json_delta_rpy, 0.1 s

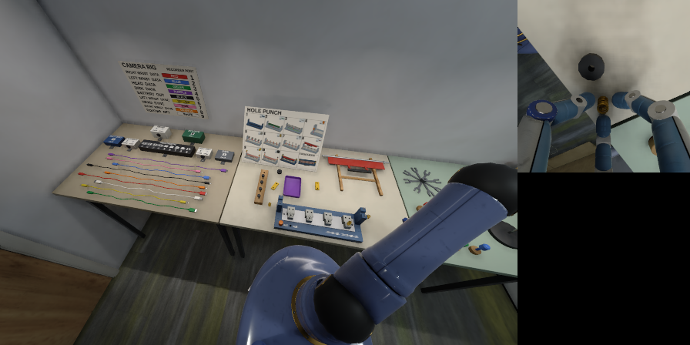R 340 -407 24, 0 0 -100, 50 -87 0, 24, tips 0 -20 147, 17 10 147, -17 10 147. Base. Camera 14 164 790, 61 11 -79, 18 -98 0

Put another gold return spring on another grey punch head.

{"arm": {"grip": 0.14, "thumb": {"thumb_x": 0.0, "thumb_y": 3.1, "thumb_z": 0.0}, "index": {"index_x": -3.0, "index_y": -1.1, "index_z": 0.0}, "middle": {"middle_x": 3.1, "middle_y": -1.0, "middle_z": 0.0}}}
